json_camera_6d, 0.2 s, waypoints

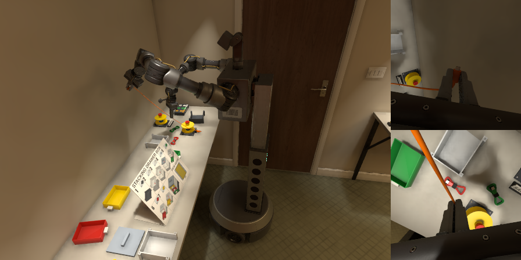R -182 -104 1732, -6 87 48, -49 -45 75, 1. L -427 -272 1457, -53 45 72, -74 -67 -12, 13. Base. Camera 1068, -8 -84 -54
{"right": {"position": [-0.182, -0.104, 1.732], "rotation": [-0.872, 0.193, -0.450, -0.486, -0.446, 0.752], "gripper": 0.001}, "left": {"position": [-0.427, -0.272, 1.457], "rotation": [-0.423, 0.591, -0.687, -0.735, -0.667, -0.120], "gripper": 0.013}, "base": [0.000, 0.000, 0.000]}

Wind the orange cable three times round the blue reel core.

{"right": {"position": [-0.202, -0.071, 1.733], "rotation": [-0.860, 0.171, -0.480, -0.502, -0.448, 0.740], "gripper": 0.000}, "left": {"position": [-0.400, -0.265, 1.465], "rotation": [-0.422, 0.594, -0.685, -0.741, -0.661, -0.117], "gripper": 0.000}, "base": [0.000, 0.000, 0.000]}
